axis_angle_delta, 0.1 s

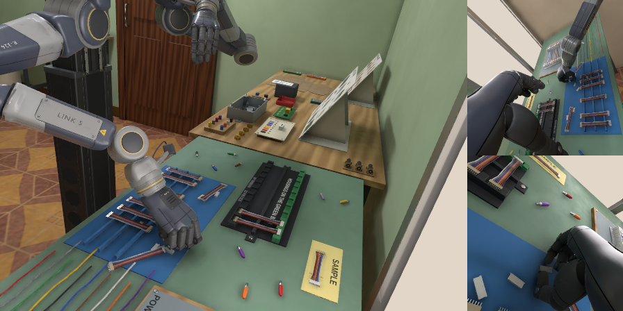R 398 -321 -1, 2 0 -100, 99 -11 2, 4, tips 17 33 107, 18 61 108, 6 43 74, -10 40 66, -21 39 60. L 249 39 319, 10 -24 -97, -37 89 -26, 96, tips 15 12 123, 21 -106 124, 4 -106 125, -13 -107 122, -28 -104 102. Base. Camera 633 -815 490, -24 87 -44, 94 33 12

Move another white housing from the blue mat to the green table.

right position: 0.0 0.0 0.0; gripper: 0.0; thumb: 0.0 0.2 0.0; index: 0.1 -0.5 0.0; middle: -0.1 0.0 0.0; ring: 0.0 0.0 0.0; little: 0.0 0.0 0.0
left position: 0.0 0.0 0.0
base: 0.0 0.0 0.0
